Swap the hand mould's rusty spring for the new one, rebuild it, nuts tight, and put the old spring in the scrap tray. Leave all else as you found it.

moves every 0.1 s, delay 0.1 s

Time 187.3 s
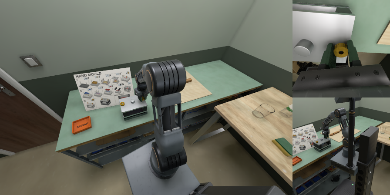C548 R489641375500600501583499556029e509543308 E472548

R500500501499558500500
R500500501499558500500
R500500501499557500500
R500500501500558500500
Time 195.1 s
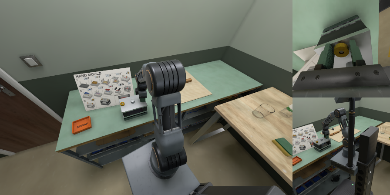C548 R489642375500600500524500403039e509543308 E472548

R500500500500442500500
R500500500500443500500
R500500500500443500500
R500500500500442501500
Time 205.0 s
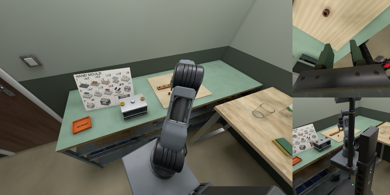C548 R555641399500600500594500467040e534554324 E472548

R487530525
R491530516
R495523508
R498514503
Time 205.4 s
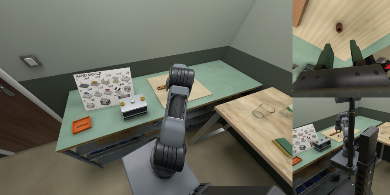C548 R550652408500600499594500467040e533564335 E472548

R500507501
hold
hold
hold
R501498501
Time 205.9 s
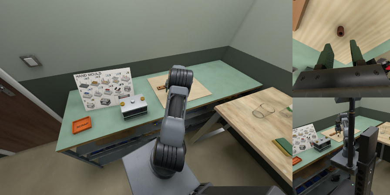C548 R550656409500600500594500467040e533566336 E472548

R502498504500499500494
R504503509
R506509512
R505511509
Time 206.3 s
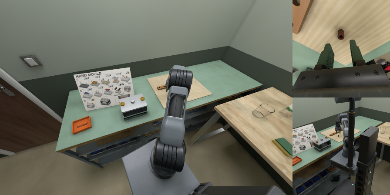C548 R551656412500600500595500468035e533568338 E472548

R502508505
R500504502
hold
hold
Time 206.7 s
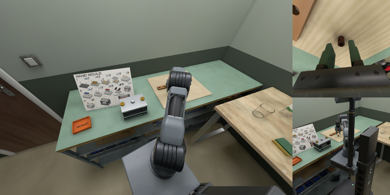C548 R552660414500600500595500468034e534572340 E472548

hold
R500503500
R500507499
R500512499
R500514500
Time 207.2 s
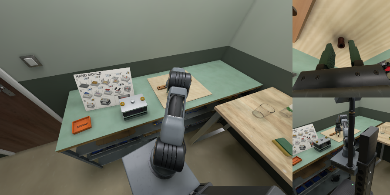C548 R552662414500600500595500468034e534573340 E472548

R500512500
R500509500
hold
R500501500
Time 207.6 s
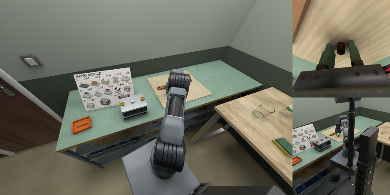C548 R552667414500600500595500468034e535575342 E472548

R500500500500501500477
hold
hold
hold
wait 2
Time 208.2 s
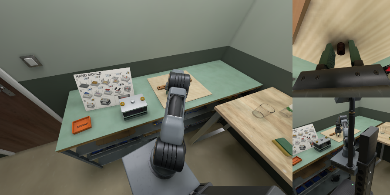C548 R552667414500600500594500467034e535576342 E472548

hold
hold
hold
hold
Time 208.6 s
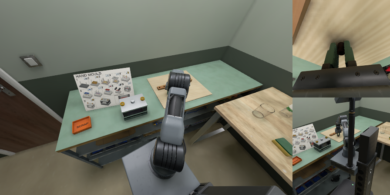C548 R552667414500600500594500467017e535576342 E472548

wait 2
R500494500
R499486500
R496475498500499500500
R492467496500498500500
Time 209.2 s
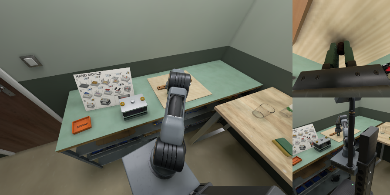C548 R552664414500600500594500467016e535574341 E472548

R486463493500497500500
R479465490500496501500
R473471488500495501500
R469475486500494501500
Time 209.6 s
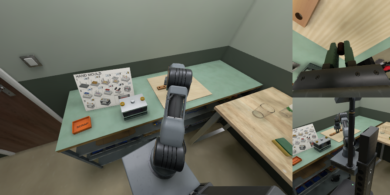C548 R546649411500600501596500471016e531564335 E472548

R466479485500494501500
R465482484500493500500
R460484482500492500500
R455486480500492501500
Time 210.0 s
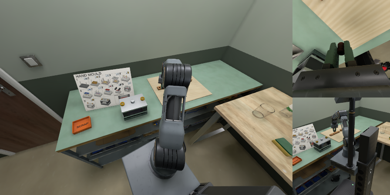C548 R531639404499600501598501481016e524555327 E472548

R452488478500491501500
R451490477500490501500
R450492478500491501500
R450493478500491501500
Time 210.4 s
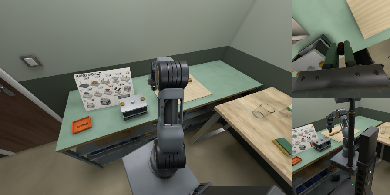C548 R510634395498600502600502495016e516548318 E472548

R449495477500490501500
R449496477500490501500
R449498477500491501500
R450499477501491502500
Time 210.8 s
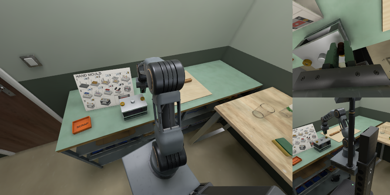C548 R487631385497600502600502509016e509544311 E472548

R450500477501490502500
R449500477500490501500
R448501478500490501500
R449501478501491501500
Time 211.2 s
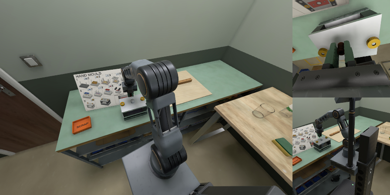C548 R465631374496600502597504524016e502543306 E472548

R450502477501491501500
R449503477501490501500
R449504478501490501500
R449504478501491501500
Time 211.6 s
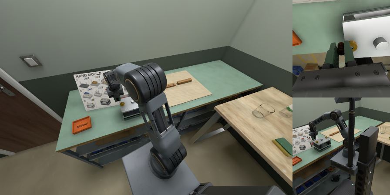C548 R442632364495600503592504538016e494545305 E472548

R449505478500491501500
R449506478500490501500
R450508478501490501500
R450509478501491501500
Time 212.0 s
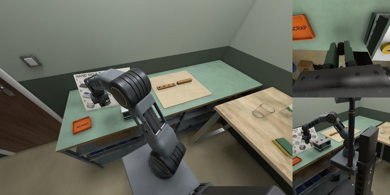C548 R419634354494600503586504551016e483550304 E472548

R452511480501491502500
R455512481501491502500
R459513482501492501500
R462515484501493500500
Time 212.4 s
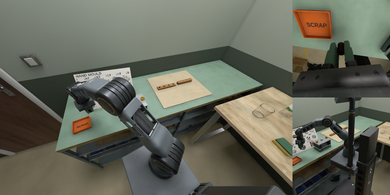C548 R398638345492600504578504563016e471558303 E472548

R464519485501494501500
R467522486501494501500
R473527488501495501500
R479530491501496501500
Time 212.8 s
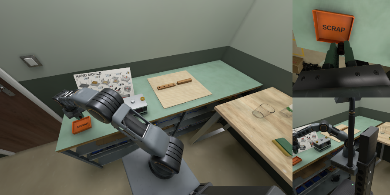C548 R382646338491600504571503571016e460569302 E472548

R488525496
R496517499500499500500
R500508500
R500502500
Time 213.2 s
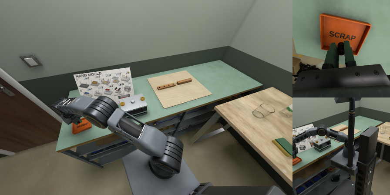C548 R376657335491599505568503573016e454578302 E472548

hold
hold
R500504501
R500509502
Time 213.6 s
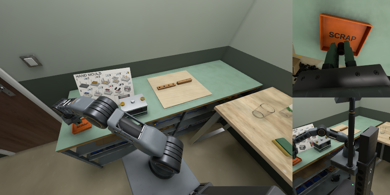C548 R376658335491599505568503573016e454578302 E472548

R499514502
R498517502
R499516502
R500514501
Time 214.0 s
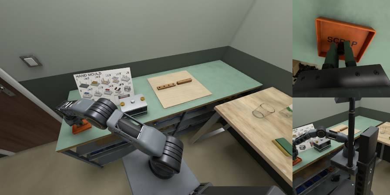C548 R376664336491600505568503573016e453582303 E472548

R500510500
R500507500
R500503500
R500502500
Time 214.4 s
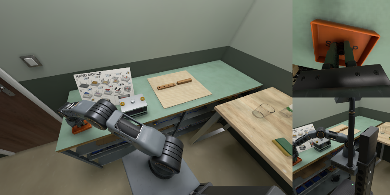C548 R375668336491599505568503573016e452584304 E472548

hold
hold
R500502500500500500510
hold
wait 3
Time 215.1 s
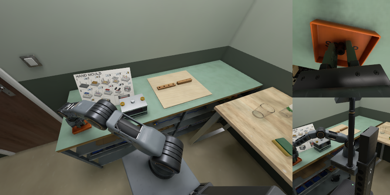C548 R375668336491599505568503573024e451584304 E472548

hold
R500497500
R500491500
R500481500
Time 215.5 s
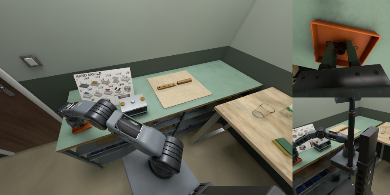C548 R376668336491599505568503573026e452584304 E472548

R501471500
R503464499
R506460498
R511459496499500499540
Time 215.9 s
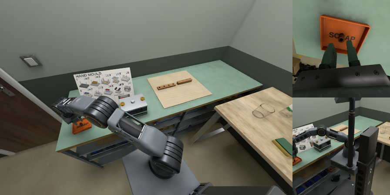C548 R376654336491599505568503573026e454578303 E472548

R517459493498500498540
R525461490498500496540
R533464486498500495540
R536471485498500496540
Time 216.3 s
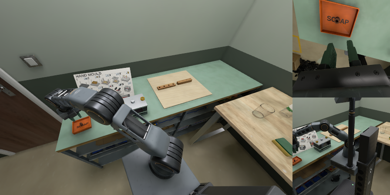C548 R385636332494600503568502573033e462565300 E472548

R533480486498500496540
R524491490498500496540
R514501494499500497539
R506505497
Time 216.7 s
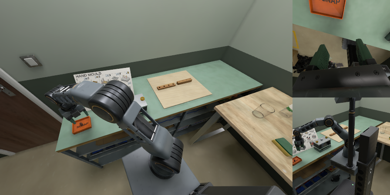C548 R398629327499600500568500573069e472554295 E472548

R502503499
hold
hold
hold
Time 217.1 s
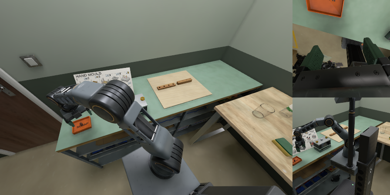C548 R399630326500600500568500573094e473553295 E472548

hold
hold
hold
hold
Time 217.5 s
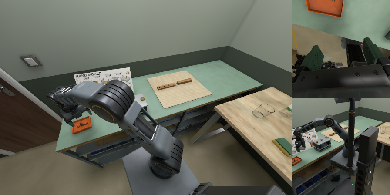C548 R399630326500600500568500573094e473553295 E472548

hold
hold
hold
hold
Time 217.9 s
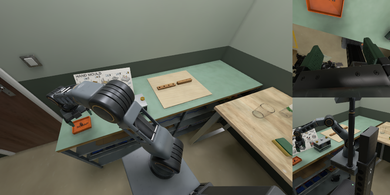C548 R399630326500600500568500573094e473553295 E472548

done
